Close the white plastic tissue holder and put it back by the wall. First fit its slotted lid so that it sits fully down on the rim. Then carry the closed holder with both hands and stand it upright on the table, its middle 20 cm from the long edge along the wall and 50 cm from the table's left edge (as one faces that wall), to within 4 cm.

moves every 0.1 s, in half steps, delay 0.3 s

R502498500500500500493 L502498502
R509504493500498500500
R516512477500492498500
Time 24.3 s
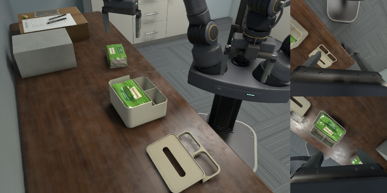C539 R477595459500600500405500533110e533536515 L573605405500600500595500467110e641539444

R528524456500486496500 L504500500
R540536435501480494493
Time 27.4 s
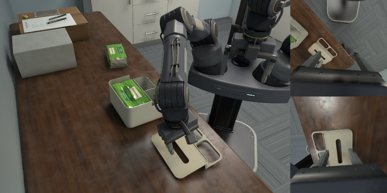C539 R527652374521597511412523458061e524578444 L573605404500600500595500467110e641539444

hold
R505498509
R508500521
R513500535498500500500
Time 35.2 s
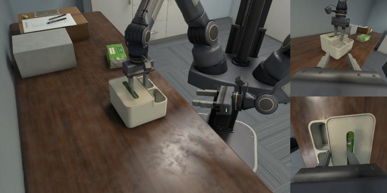C539 R492647443500600499411500454050e520543501 L544639422410521538539500592055e652571404

R504500502
hold
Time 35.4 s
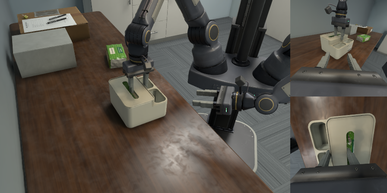C539 R492647443500600499411500454050e520543501 L544639422410521538538500592055e652572404

hold
hold
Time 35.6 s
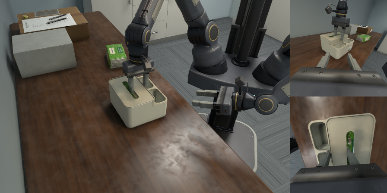C539 R492647443500600499411500454050e520543501 L544639421410521538538500592055e652572404

R504500502500500498514
hold
hold
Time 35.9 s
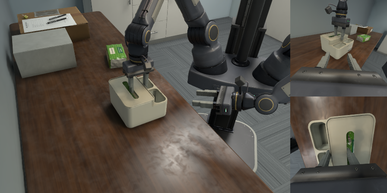C539 R492647443500600499411500454050e520543501 L544639422410521538538500592055e652571404

hold
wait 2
R502490500 L496504504
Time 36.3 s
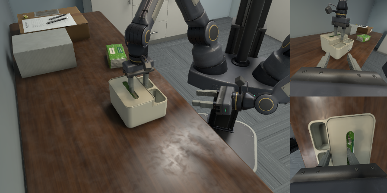C539 R492647443501600499411500454062e520543501 L544639422410521538538500592055e652571404

R502476500 L487512507
R505464511 L479520510
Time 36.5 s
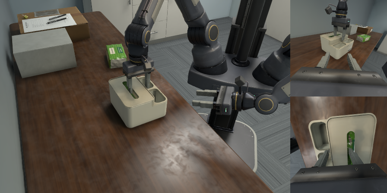C539 R492647443501600499411501454064e520543501 L544639422410521538538500592055e652571404

R515460530 L475526510500498502500
R525468551500500502500 L473530512
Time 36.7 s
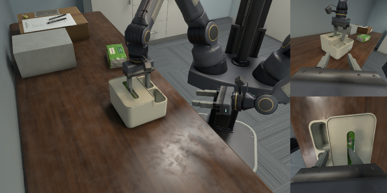C539 R492646443501600499411501454064e521542502 L543640422410521538539500592055e650573403

R536484570 L471530511
R539504578 L471530513
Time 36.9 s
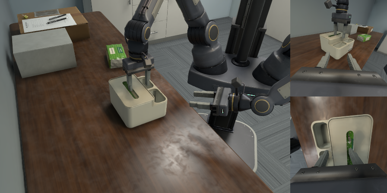C539 R493642444501600499411500454064e524540505 L540643423410521538538500592055e648576402

R536522570 L471530513
R529528557502500500500 L473528512
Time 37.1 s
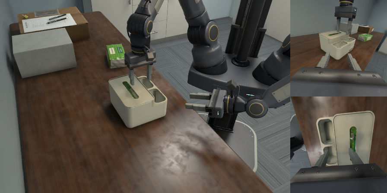C539 R496639451500600499411500454064e529537511 L537646424409520537538500593055e645580401

R519524536 L477522510
R512516521 L485514507
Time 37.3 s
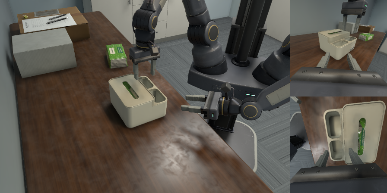C539 R500640459500600499411500454064e533536515 L533650425409520537538500593055e642584400

L494506503500500500500
hold
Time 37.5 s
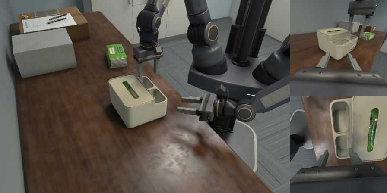C539 R502643464500600499411500454064e534536517 L530653426409520537538500593055e639587399

hold
hold
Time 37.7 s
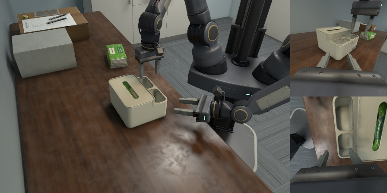C539 R503645466500600500411500454064e535535517 L529654427409520537538500593055e638588399

R502516500500500500493 L491500505
R502532500 L479504510
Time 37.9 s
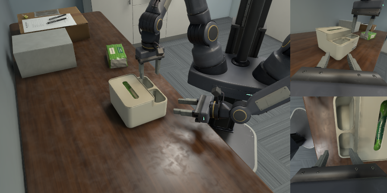C539 R503645466500600500411500454064e535535517 L529654427409520537538500593055e638588399

R502544500 L468506515
R502546500 L466508515
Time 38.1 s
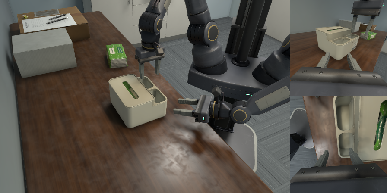C539 R503646466500600500411500454064e534536516 L528654427409520537538500593055e637588399

R502544500 L468506515
R502534500 L477504512500500500500
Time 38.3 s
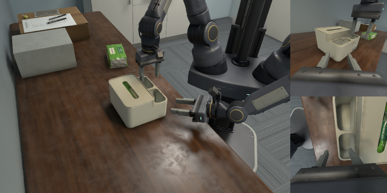C539 R503651465500600500411500454064e531537514 L524655429409520537538500593055e635590400

R502518502500500500493 L489500507
R502504502500500500493 L498498502
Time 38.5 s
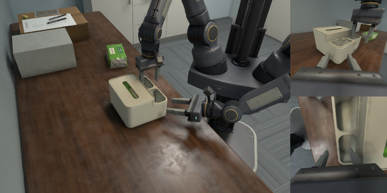C539 R503656465500600500411500454061e528538511 L521656430409521537538500593055e631592400

R502498500500500500493
R502498500500500502493
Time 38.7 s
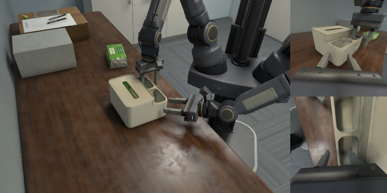C539 R503659465500600500411500454054e526539509 L519656431410521537538500592055e630592400

R502498500500500502493
R502498500500500500493
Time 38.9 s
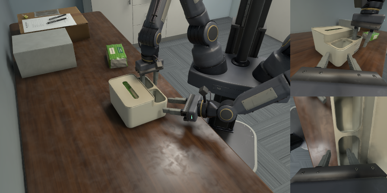C539 R503659465501600500411500454047e526539509 L519656431409521537538500592055e630592400

R502498500500500500493
R502498502500500500493
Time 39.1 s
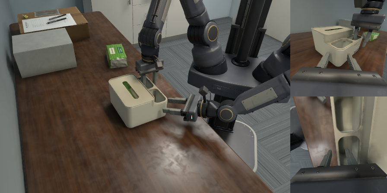C539 R503659465500600500411500454040e526539509 L519656431409521537538500592055e630592400

hold
hold
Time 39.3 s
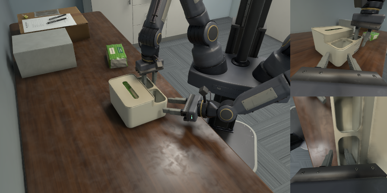C539 R503659465500600500411500454033e526539509 L519656431409521537538500592055e630592400

R502498500500500500493 L502498502500500500493
hold
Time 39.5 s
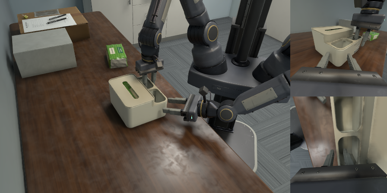C539 R503659465500600500411500454029e526539509 L519656431409521537538500592055e630592400

R504500500500500500493
L502500500500500500493
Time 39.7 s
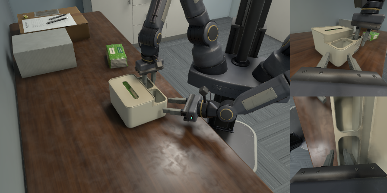C539 R503659465500600500411500454022e526539509 L519656431410521537538500592055e630592400

R502498502500500500494 L502500500500500500493
L502498500500500500493
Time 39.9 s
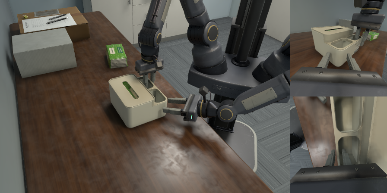C539 R503659465500600500411500454015e526539509 L519656431410521537538500592048e630592400

R502498500500500500497 L502498502500500500493
R502498500 L502498502500500500493
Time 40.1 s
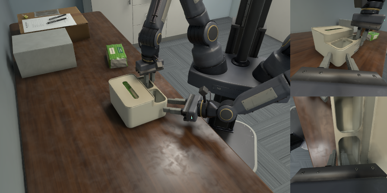C539 R503659465500600500411500454007e526539509 L519657431410521537538500592041e630592400

L502498502500500500495
R502498502500500500500
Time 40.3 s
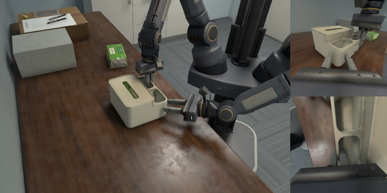C539 R503659465500600500411500454006e526539509 L519656431410521537538500592034e630592400

hold
L495498506
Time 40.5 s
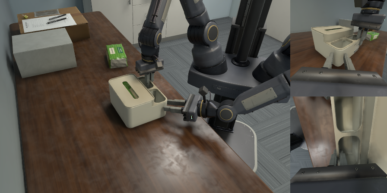C539 R503659465500600500411500454006e526539509 L519656431410521537538500592029e630592400

R502496500 L487498509
R500486498500498502500 L485486507
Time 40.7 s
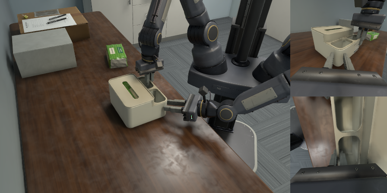C539 R503659465500600500411500454006e526539509 L519656431410521537538500592029e630592401

R495472491498496504500 L488472503
R480460482498490502500 L478458494500496500500
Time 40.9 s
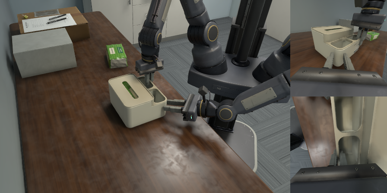C539 R503658466499600500411499455006e526539509 L518656431410521537538500593029e629592401

R460456472498486502500 L467456487500490500500
R443470461498482502500 L454468480500488502500
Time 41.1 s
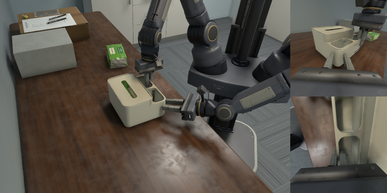C539 R502656465499600500411499455006e528538510 L517654431409521537538500593030e629591401

R432484451498480504500 L444484471500486502500e467506513
R428494449498480502500 L439494470500484500500
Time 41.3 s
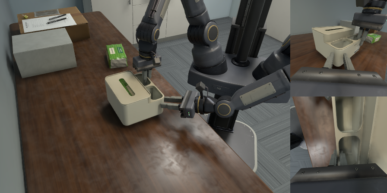C539 R497652463499600500412499452006e528538511 L513650429408522533534499594030e628588402

R427496447498478502500e449532467 L439496470500482502500
R425496447498478502500 L439496468500484502500
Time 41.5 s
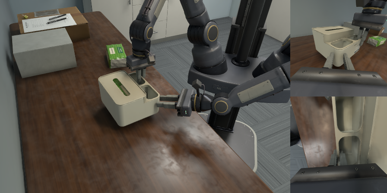C539 R490650458499600499416499447006e524540507 L508648425407521528529499596030e625589403

R427496447498478504500 L439496470500484500500
R427496447496480504500 L437494470498484500500
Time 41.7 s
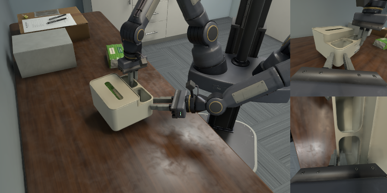C539 R481650453499600500419499441006e518543504 L501648421405521522522499598030e622591404

R429496445498478502500 L437496470498484502500
R427496443498478502500 L437496468500484502500
